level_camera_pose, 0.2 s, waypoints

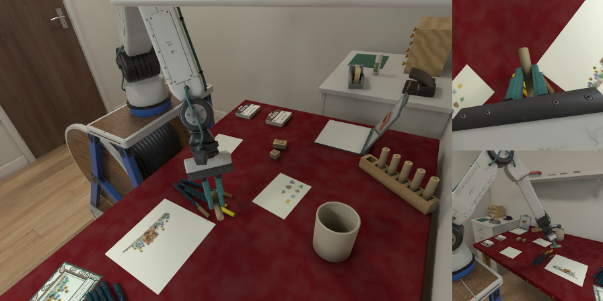R -72 501 465, 11 88 -46, -97 -1 -26, 17. Camera 569, -6 59 80, 100 9 0
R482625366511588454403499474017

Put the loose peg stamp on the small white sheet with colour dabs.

R489625369505589454401499487000
